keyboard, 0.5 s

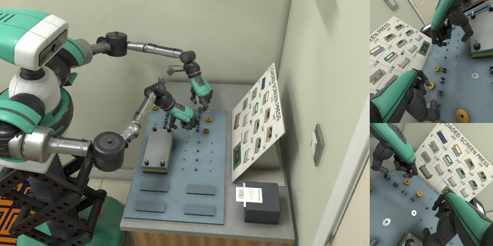R -22 999 1117, -1 100 0, 100 1 -2, 30, tips 16 12 115, 17 70 108, 6 44 74, -10 41 66, -21 39 60. L 40 1019 1275, -1 100 -1, -56 0 83, 23, tips 17 -21 107, 16 -75 108, 6 -43 74, -10 -40 66, -21 -39 60. Base. Camera 1080, -1 66 75, 100 2 0

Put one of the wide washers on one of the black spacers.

R> d12 f42 w24 e12 x11 thumb 0 5 -2 index 0 -3 0 L> d39 f25 w29 x6 thumb 0 2 0 index 0 4 0
